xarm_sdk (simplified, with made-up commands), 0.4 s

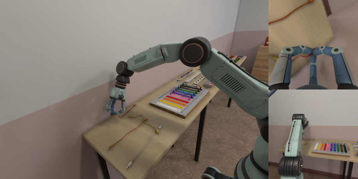R 595 253 73, 4 50 -87, 87 41 28, 4, tips 0 -11 133, 6 3 131, -11 6 133. Base. Camera 53 584 495, 66 -62 -42, -72 -69 -9
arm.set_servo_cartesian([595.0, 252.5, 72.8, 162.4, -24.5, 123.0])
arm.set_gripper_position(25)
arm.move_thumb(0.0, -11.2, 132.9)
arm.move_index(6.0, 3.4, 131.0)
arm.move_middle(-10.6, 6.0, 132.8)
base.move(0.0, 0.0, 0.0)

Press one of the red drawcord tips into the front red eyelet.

arm.set_servo_cartesian([600.8, 165.1, 134.5, 159.9, -24.4, 102.0])
arm.set_gripper_position(0)
arm.move_thumb(0.0, -4.7, 127.8)
arm.move_index(4.5, 2.4, 130.5)
arm.move_middle(-3.1, -1.0, 125.2)
base.move(0.0, 0.1, 0.0)
